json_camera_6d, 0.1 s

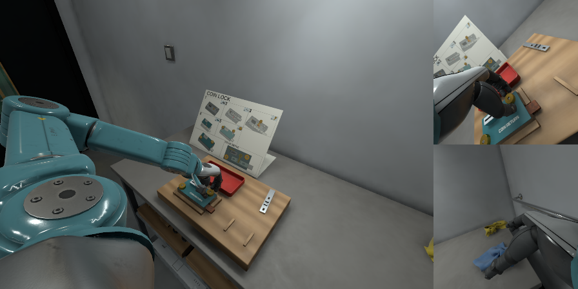R 443 344 104, -16 -2 99, 97 -18 15, 96, tips 15 -12 123, 21 106 124, 4 106 125. L -23 158 634, -1 83 56, -64 42 -64, 28, tips 15 -25 124, 24 -68 125, 6 -69 125. Base. Head 55 34. Camera 570, 0 -83 -55
{"right": {"position": [0.443, 0.344, 0.104], "rotation": [-0.171, -0.984, -0.051, 0.973, -0.177, 0.149], "gripper": 0.096, "thumb": [0.015, -0.012, 0.123], "index": [0.021, 0.106, 0.124], "middle": [0.004, 0.106, 0.125]}, "left": {"position": [-0.023, 0.158, 0.634], "rotation": [0.765, 0.362, -0.533, -0.644, 0.421, -0.639], "gripper": 0.028, "thumb": [0.015, -0.025, 0.124], "index": [0.024, -0.068, 0.125], "middle": [0.006, -0.069, 0.125]}, "base": [0.000, 0.000, 0.000], "head": [0.953, 0.588]}

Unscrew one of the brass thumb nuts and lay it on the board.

{"right": {"position": [0.443, 0.344, 0.103], "rotation": [-0.171, -0.984, -0.051, 0.973, -0.177, 0.149], "gripper": 0.096, "thumb": [0.015, -0.012, 0.123], "index": [0.021, 0.106, 0.124], "middle": [0.004, 0.106, 0.125]}, "left": {"position": [-0.023, 0.157, 0.635], "rotation": [0.770, 0.354, -0.531, -0.638, 0.429, -0.640], "gripper": 0.028, "thumb": [0.015, -0.025, 0.124], "index": [0.024, -0.068, 0.125], "middle": [0.006, -0.069, 0.125]}, "base": [0.000, 0.000, 0.000], "head": [0.952, 0.588]}
